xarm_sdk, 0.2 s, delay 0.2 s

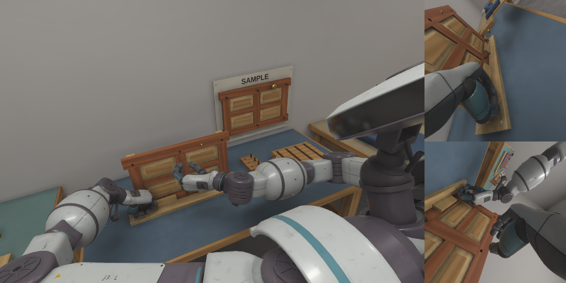R 694 223 1066, 100 1 0, -1 100 0, 20, tips 21 38 153, 34 78 155, 10 79 155. L 779 423 834, 26 2 -97, -22 97 -4, 0, tips 24 -45 133, 28 -69 136, 8 -55 84. Base. Camera -65 370 1610, 82 -28 -50, -37 -93 -9
right.set_servo_cartesian([694.3, 223.1, 1066.0, -63.5, 89.8, -63.1])
right.set_gripper_position(140)
right.move_thumb(21.0, 38.1, 153.4)
right.move_index(33.9, 77.7, 154.8)
right.move_middle(9.5, 78.5, 154.7)
left.set_servo_cartesian([778.9, 423.0, 833.6, -177.5, 14.6, -166.5])
left.set_gripper_position(0)
left.move_thumb(24.0, -44.7, 133.0)
left.move_index(27.8, -68.7, 135.8)
left.move_middle(8.4, -54.8, 83.8)
base.move(0.0, 0.0, 0.0)

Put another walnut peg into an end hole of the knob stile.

right.set_servo_cartesian([694.5, 223.1, 1065.7, -70.6, 89.8, -70.3])
right.set_gripper_position(141)
right.move_thumb(21.0, 38.3, 153.5)
right.move_index(34.0, 78.4, 154.8)
right.move_middle(9.4, 78.6, 154.9)
left.set_servo_cartesian([779.0, 423.1, 840.4, -177.5, 14.6, -166.6])
left.move_thumb(24.8, -47.2, 132.3)
left.move_index(27.8, -65.7, 133.9)
left.move_middle(8.4, -54.7, 83.9)
base.move(0.2, 0.0, 0.0)
